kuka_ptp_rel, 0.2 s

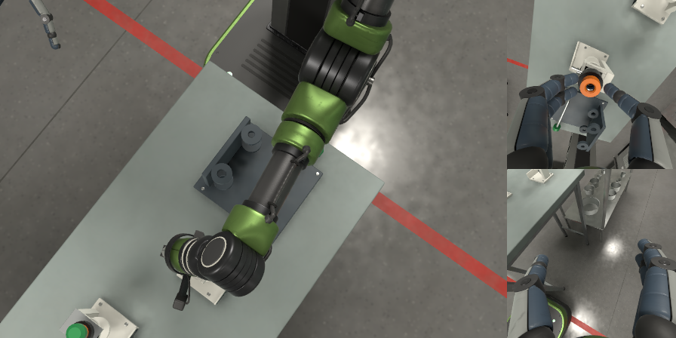R joints 37 8 79 58 -107 12, 547 -338 141, 70 36 -61, 47 -88 2, 126, tips 0 -75 146, 12 74 147, -12 74 147. L joints 8 35 62 38 -86 99, 697 240 190, 4 2 -100, 30 -95 -1, 37, tips 0 27 145, 12 -27 146, -12 -28 147. Torso joints 812. Base. Camera 690 358 1309, -17 -12 -98, -59 81 0

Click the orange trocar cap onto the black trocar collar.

R: PTP_REL {A1 0.02, A2 -0.06, A3 0.11, A4 0.01, A5 -0.03, A6 0.01}
L: PTP_REL {A1 0.29, A2 1.08, A3 -1.79, A4 0.63, A5 -0.72, A6 0.23}
